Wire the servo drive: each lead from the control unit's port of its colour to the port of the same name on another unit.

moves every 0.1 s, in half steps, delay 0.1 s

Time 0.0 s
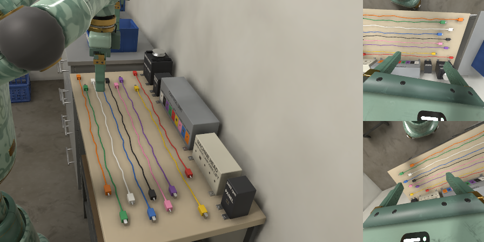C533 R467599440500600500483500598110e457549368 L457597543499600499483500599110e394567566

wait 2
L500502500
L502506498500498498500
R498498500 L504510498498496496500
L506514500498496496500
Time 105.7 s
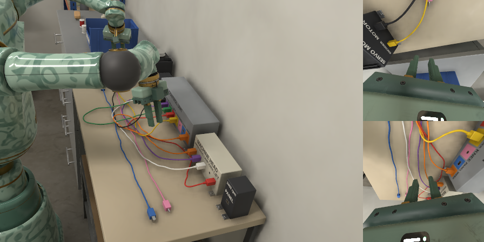C533 R505649468525594478567499575026e483579410 L451650600503595531401500510026e382585604

B501445500
B501448500
B500454500
B500463500
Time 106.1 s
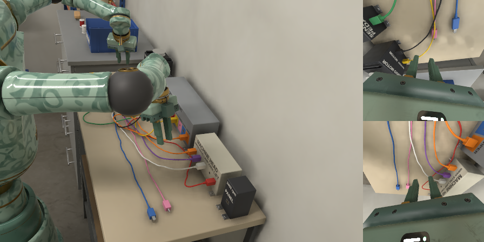C533 R514649446525594479567499575026e492579389 L460650578503595532401500511026e391585583

B500474500
B500488500
hold
hold
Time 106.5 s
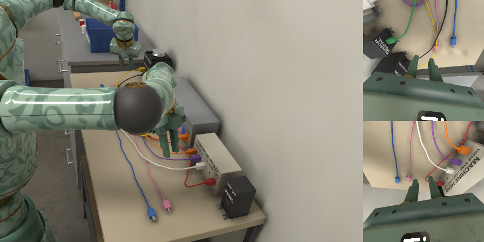C533 R518649435525594479567499575026e496579378 L464650567503595532401500510026e395585571

hold
hold
hold
hold
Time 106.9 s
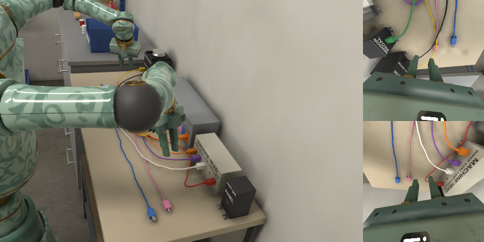C533 R517649436525594479567499575026e496579378 L464650567503595531401500510026e395585572

R498498500
hold
hold
R501500482500508500500 L492506503500492500500
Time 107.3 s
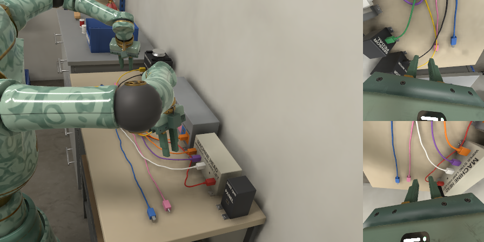C533 R517649436525594479567499575026e496579378 L464650568503595531401500510026e395585572

R503504462500516500500 L483514511500484500500
R502508442500522500500 L473522516500478500500
R503514430500528502500 L467526520500472500500
R503522428502532502500 L465530520500470500500
